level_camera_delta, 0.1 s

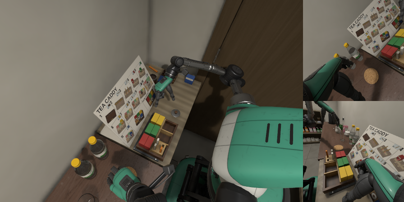R 98 696 476, 19 88 -43, -91 -1 -41, 65, tips 15 -8 124, 15 99 126, 6 43 74, -10 40 66, -22 39 59. L -54 627 80, 0 100 0, 76 0 -65, 96, tips 15 12 123, 21 -106 124, 4 -106 125, -13 -107 122, -28 -104 102. Base. Camera 848, 3 82 57, 100 -4 0

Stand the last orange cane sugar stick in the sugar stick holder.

R509511552511516503499t500500500i500502500m500500500r500500500l500500500 L500501500 B500500500
